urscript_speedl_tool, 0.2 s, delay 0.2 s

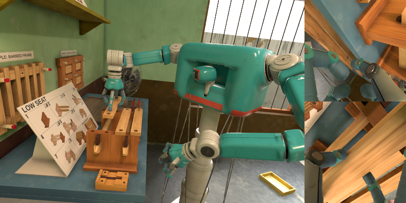R -156 285 793, 0 100 0, 100 0 4, 37, tips 0 -25 123, 88 0 115, 0 25 123, -87 0 116. L 78 426 576, -61 68 40, -79 -52 -32, 6, tips 0 0 123, 19 0 91, 0 -19 91, -19 0 91. Base. Camera 505, 3 31 95, 99 -10 0

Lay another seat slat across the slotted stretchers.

speedl(in_tool([-0.046, 0.001, 0.010, -0.01, 0.01, 0.02]), a=5) # right
rq_move(211) # right
set_thumb([0.000, 0.000, 0.000]) # right
set_index([0.000, 0.000, 0.000]) # right
set_middle([0.000, 0.000, 0.000]) # right
set_ring([0.000, 0.000, 0.000]) # right
speedl(in_tool([0.000, 0.000, 0.000, 0.00, 0.00, 0.00]), a=5) # left
rq_move(244) # left
set_thumb([0.000, 0.000, 0.000]) # left
set_index([0.000, 0.000, 0.000]) # left
set_middle([0.000, 0.000, 0.000]) # left
set_ring([0.000, 0.000, 0.000]) # left
set_base([0.000, 0.000, 0.00])
